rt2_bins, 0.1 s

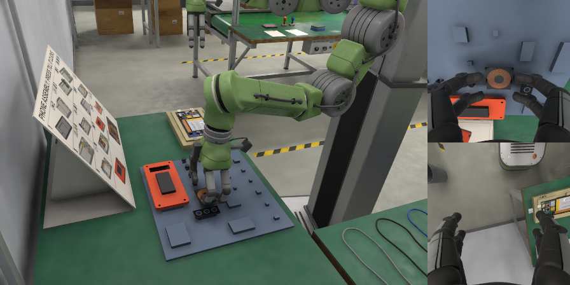R 472 -240 213, 0 0 -100, 0 100 0, 126, tips 18 -74 147, 18 74 147, -18 74 147, -18 -74 147. L 485 359 20, 12 2 -99, -23 97 -1, 48, tips 18 32 131, 18 -32 131, -18 -32 130, -18 32 131. Camera 558 938 537, -12 -83 -54, -99 12 5

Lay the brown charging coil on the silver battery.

0 128 128 128 128 128 128 0 128 128 128 128 128 128 128 128 128 128 128 128 128 128 128 128 128 128 159 128 128 128 128 128 128 128 128 128 128 128 128
